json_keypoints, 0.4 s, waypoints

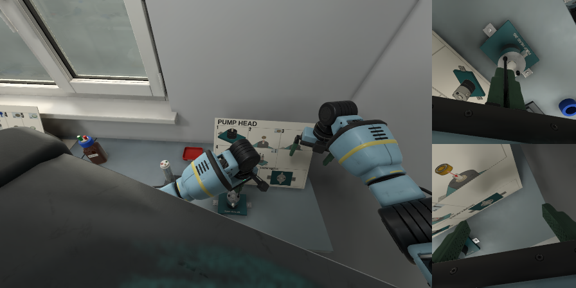R 582 -147 205, 1 0 -100, 0 -100 0, 110. L 398 68 128, 1 0 -100, -80 60 -1, 4. Base. Head 22 48. Camera 82 29 721, 62 25 -74, 37 -93 0
{"right": {"points": [581.4, -146.3, 324.5, 582.5, -81.7, 204.3, 582.4, -211.7, 204.8]}, "left": {"points": [396.0, 68.2, 247.9, 388.1, 74.9, 127.8, 407.1, 60.8, 128.1]}, "base": [0.0, 0.0, 0.000], "head": [0.384, 0.839]}

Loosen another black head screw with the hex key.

{"right": {"points": [581.5, -146.1, 325.0, 582.6, -81.6, 204.8, 582.5, -211.6, 205.3]}, "left": {"points": [392.1, 70.1, 253.9, 382.9, 72.1, 133.9, 402.7, 68.7, 134.0]}}
